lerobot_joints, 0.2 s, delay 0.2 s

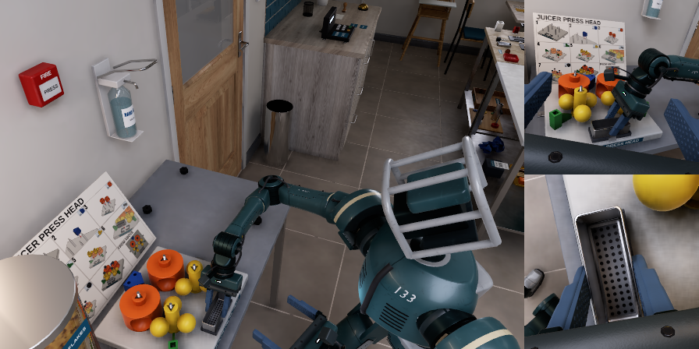R joints 63 59 -65 110 -101 73 -4, 480 -217 60, 25 30 -92, 77 -64 0, 39. L joints 76 54 -70 138 35 -27 -130, 399 -3 302, 48 -87 -7, -87 -48 -7, 110. Torso joints 321. Base. Camera 630 425 1078, -30 -72 -62, -93 36 4
{"right_j1.pos": 63.0, "right_j2.pos": 58.9, "right_j3.pos": -64.6, "right_j4.pos": 109.6, "right_j5.pos": -101.0, "right_j6.pos": 73.2, "right_j7.pos": -3.7, "right_grip.pos": 36, "left_j1.pos": 76.2, "left_j2.pos": 53.7, "left_j3.pos": -70.2, "left_j4.pos": 138.2, "left_j5.pos": 35.2, "left_j6.pos": -27.1, "left_j7.pos": -130.0, "left_grip.pos": 100, "t1.pos": 320.6, "forward.pos": 0.0, "left.pos": 0.0, "turn_left.pos": 0.0}

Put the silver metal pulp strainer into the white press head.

{"right_j1.pos": 63.0, "right_j2.pos": 58.7, "right_j3.pos": -64.9, "right_j4.pos": 109.3, "right_j5.pos": -101.2, "right_j6.pos": 73.6, "right_j7.pos": -4.3, "right_grip.pos": 50, "left_j1.pos": 76.2, "left_j2.pos": 53.8, "left_j3.pos": -70.2, "left_j4.pos": 138.2, "left_j5.pos": 35.2, "left_j6.pos": -27.1, "left_j7.pos": -130.0, "left_grip.pos": 100, "t1.pos": 320.3, "forward.pos": 0.1, "left.pos": -0.2, "turn_left.pos": 0.0}
